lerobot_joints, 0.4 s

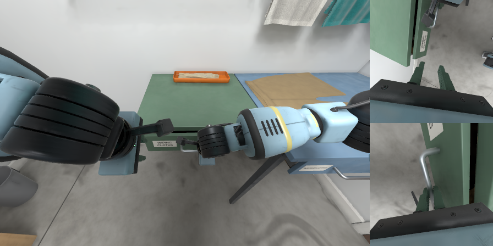R joints 129 25 -109 116 57 -75 9, 518 -69 718, 45 1 -89, 89 1 45, 12. L joints 147 36 -94 138 82 -88 13, 422 115 879, 44 -1 -90, -90 0 -44, 35. Torso joints 255. Base. Head 0 45. Camera 240 0 1157, 71 0 -71, 0 -100 0
{"right_j1.pos": 129.0, "right_j2.pos": 24.6, "right_j3.pos": -109.0, "right_j4.pos": 115.9, "right_j5.pos": 56.7, "right_j6.pos": -74.8, "right_j7.pos": 8.6, "right_grip.pos": 11, "left_j1.pos": 147.0, "left_j2.pos": 35.7, "left_j3.pos": -93.6, "left_j4.pos": 137.9, "left_j5.pos": 82.1, "left_j6.pos": -88.4, "left_j7.pos": 12.7, "left_grip.pos": 32, "t1.pos": 255.1, "forward.pos": 0.0, "left.pos": 0.0, "turn_left.pos": 0.0, "pan.pos": -0.1, "tilt.pos": 45.0}

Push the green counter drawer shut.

{"right_j1.pos": 128.9, "right_j2.pos": 24.5, "right_j3.pos": -109.1, "right_j4.pos": 115.2, "right_j5.pos": 56.1, "right_j6.pos": -75.2, "right_j7.pos": 9.2, "right_grip.pos": 0, "left_j1.pos": 147.0, "left_j2.pos": 35.6, "left_j3.pos": -93.6, "left_j4.pos": 137.9, "left_j5.pos": 82.1, "left_j6.pos": -88.4, "left_j7.pos": 12.7, "left_grip.pos": 32, "t1.pos": 255.2, "forward.pos": 0.0, "left.pos": 0.0, "turn_left.pos": 0.0, "pan.pos": -0.2, "tilt.pos": 44.9}
